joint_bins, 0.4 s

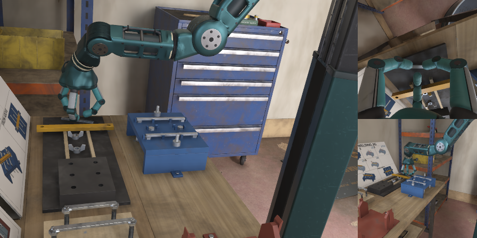R joints -20 26 65 -30 -64 -129, 557 121 16, -1 0 -100, -91 41 1, 24, tips 0 -20 137, 17 10 136, -18 10 136. Torso joints 737. Base. Camera 213 987 442, 7 -91 -40, -98 -14 13

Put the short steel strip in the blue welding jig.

128 130 114 125 138 135 42 128 128 128 128 128 128 128 128 128 128 128 128 128
